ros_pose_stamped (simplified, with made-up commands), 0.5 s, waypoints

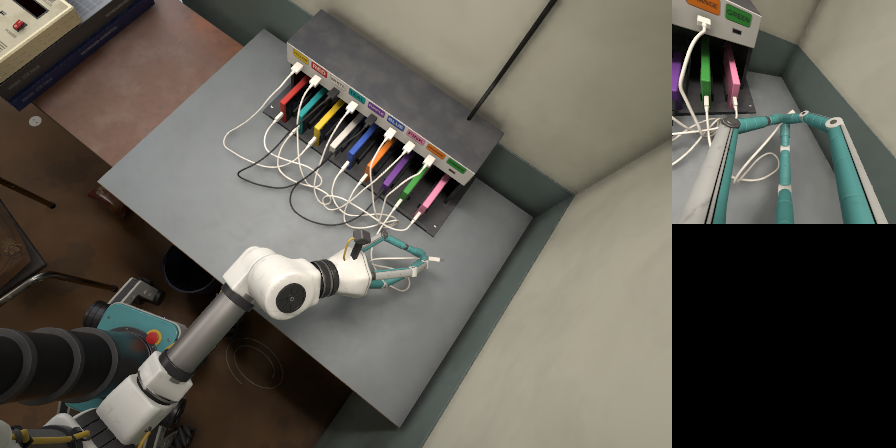R 421 -613 101, 54 -73 -41, -81 -58 -3, 0, tips 0 -6 199, 3 2 197, -5 5 200. Base. Camera 180 -464 841, 32 3 -95, 33 -94 8
pose: {position: {x: 0.4212, y: -0.6128, z: 0.1012}, orientation: {x: 0.743, y: -0.392, z: 0.489, w: 0.235}}
gripper: {position: 0.0000}
thumb: {thumb_x: 0.0000, thumb_y: -0.0056, thumb_z: 0.1994}
index: {index_x: 0.0034, index_y: 0.0015, index_z: 0.1971}
middle: {middle_x: -0.0053, middle_y: 0.0052, middle_z: 0.1999}
base: {forward: 0.0000, left: 0.0000, turn_left: 0.000}

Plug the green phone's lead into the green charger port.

pose: {position: {x: 0.4396, y: -0.6095, z: 0.1317}, orientation: {x: 0.686, y: -0.351, z: 0.637, w: -0.007}}
thumb: {thumb_x: 0.0000, thumb_y: 0.0014, thumb_z: 0.1971}
index: {index_x: -0.0007, index_y: -0.0008, index_z: 0.1956}
middle: {middle_x: 0.0047, middle_y: -0.0027, middle_z: 0.1960}
base: {forward: 0.0000, left: -0.0001, turn_left: 0.000}
